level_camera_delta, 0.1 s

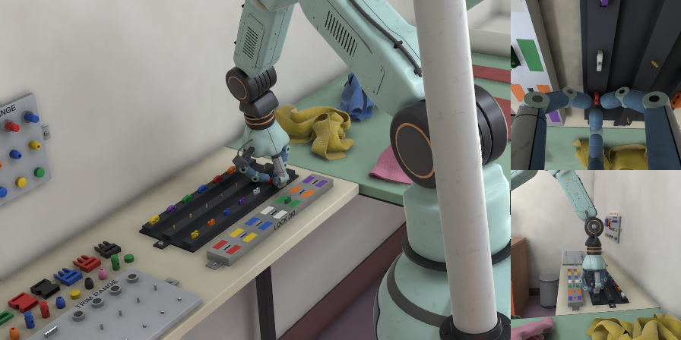R -22 838 1559, 12 98 17, -44 -11 89, 15, tips 0 -15 132, 13 8 132, -13 8 132. Base. Camera 855, -3 46 89, 100 7 0

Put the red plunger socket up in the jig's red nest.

R500500500500500500495t500505500i496498500m504497500
